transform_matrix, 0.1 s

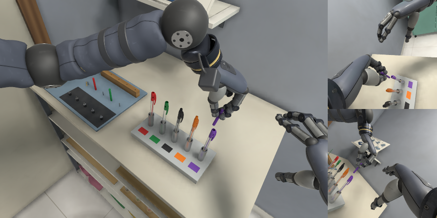R 537 -258 240, 55 48 -68, 51 45 73, 96, tips 15 -12 123, 21 106 124, 4 106 125, -13 107 122, -28 104 102. L 544 -116 233, 3 0 -100, -70 71 -2, 0, tips 15 -42 124, 24 -55 126, 6 -55 125, -9 -40 65, -22 -39 58. Base. Camera 214 -182 553, 58 38 -72, 61 -79 8
right matrix: -0.663 0.509 0.548 0.537 0.748 0.453 0.484 -0.258 -0.002 0.731 -0.682 0.240; gripper: 0.096; thumb: 0.015 -0.012 0.123; index: 0.021 0.106 0.124; middle: 0.004 0.106 0.125; ring: -0.013 0.107 0.122; little: -0.028 0.104 0.102
left matrix: -0.712 -0.702 0.031 0.544 -0.702 0.712 -0.001 -0.116 -0.022 -0.022 -1.000 0.233; gripper: 0.000; thumb: 0.015 -0.042 0.124; index: 0.024 -0.055 0.126; middle: 0.006 -0.055 0.125; ring: -0.009 -0.040 0.065; little: -0.022 -0.039 0.058
base: 0.000 0.000 0.000

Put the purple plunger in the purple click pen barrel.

right matrix: -0.663 0.509 0.548 0.537 0.748 0.454 0.484 -0.258 -0.003 0.731 -0.682 0.240
left matrix: -0.712 -0.702 0.035 0.544 -0.702 0.712 -0.008 -0.119 -0.019 -0.030 -0.999 0.232; thumb: 0.015 -0.043 0.125; index: 0.023 -0.054 0.125; middle: 0.006 -0.054 0.124; ring: -0.010 -0.041 0.065; little: -0.021 -0.039 0.059
